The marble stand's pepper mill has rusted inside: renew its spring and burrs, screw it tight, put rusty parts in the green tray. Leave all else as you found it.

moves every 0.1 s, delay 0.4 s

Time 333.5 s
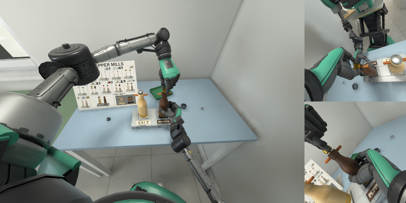C543 R514602345437514577577500563047t515514624i521575626m504576626r487575621l472590609e560604216 L513574345499600501456499590009t515470624i515436625m507456567r491460560l479461554e441529318 E521540

L500498500500446498500r500499499l500499499
L500498500501449499500
L500499500500451499500
L501499500500452500500r500498499
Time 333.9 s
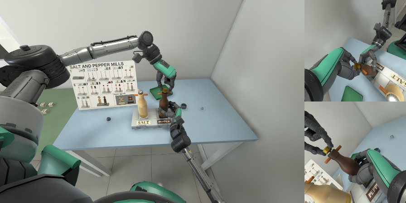C543 R514602345437514577577500563047t514514624i521575626m505576626r487575621l472590609e561604216 L513574345499600500404499529010t515470624i515436625m507456563r490459557l479460552e420528313 E521540

L501499500500450500500e509495505
L500499501500446501500
L500499501501442501500
L500499501501440501500e543488516
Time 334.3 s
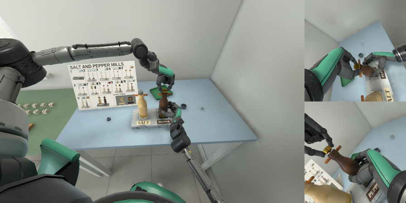C543 R514602345437514577577500563047t514514624i521575626m505576626r487575621l472590609e560604216 L513574346500600500409500458010t515470624i515436625m507455563r490458556l478459551e411523308 E521540

L500499501501440501500
L499499501500440501500e555486512
L499499500500445501500
L499498500500454502500e543494505
